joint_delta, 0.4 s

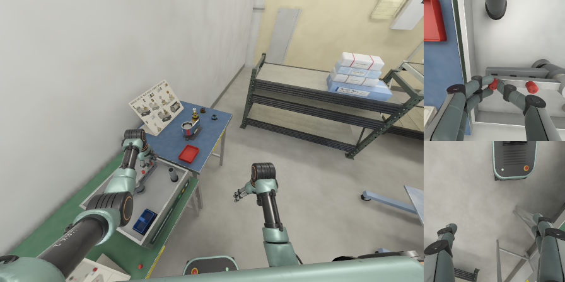R joints -3 -6 109 -6 -106 -92, 393 -215 954, 0 0 -100, 0 100 0, 126, tips 0 -75 146, 12 74 147, -12 74 147. L joints 37 7 55 3 -88 -32, 620 314 970, 8 5 -100, -88 47 -5, 3, tips 0 11 144, 12 -10 146, -12 -9 145. Torso joints 901. Base. Camera 127 -7 1662, 68 -5 -73, -7 -100 0

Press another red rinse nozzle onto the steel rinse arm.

R499500504500498500500 L493501529504477501497t500484493i500513494m500512495 B500500500
